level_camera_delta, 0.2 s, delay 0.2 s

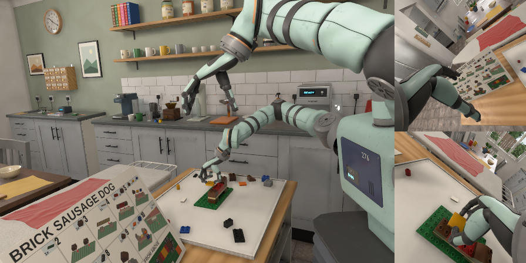R 27 454 1041, 1 97 -25, -90 12 42, 17, tips 13 17 91, 15 56 92, 5 38 54. L 25 85 591, 0 100 0, 100 0 -3, 81, tips 13 10 103, 18 -89 104, 3 -90 105. Base. Camera 1385, -1 22 98, 100 6 0

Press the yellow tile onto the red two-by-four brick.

R530506523498501499485t500501499i501495498m500500500 L500500500 B500500500
